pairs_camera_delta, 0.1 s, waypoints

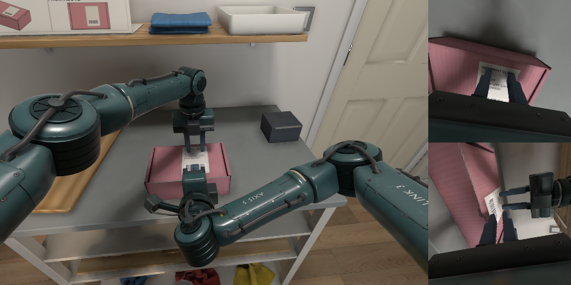R -48 75 515, -10 -38 92, -4 -92 -39, 13. L -57 15 617, 0 79 62, 99 -6 8, 30. Base. Head -8 38. Camera 1301, 0 -79 -61

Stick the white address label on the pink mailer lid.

R: position x=+4 y=+3 z=-11 rotation rx=-2.7 ry=+0.2 rz=-0.1 | L: position x=+0 y=+5 z=+4 rotation rx=-0.4 ry=+0.1 rz=-0.1 | base forward=+0 left=+0 turn_left=+0.0 | head pan=+0.6 tilt=+0.0
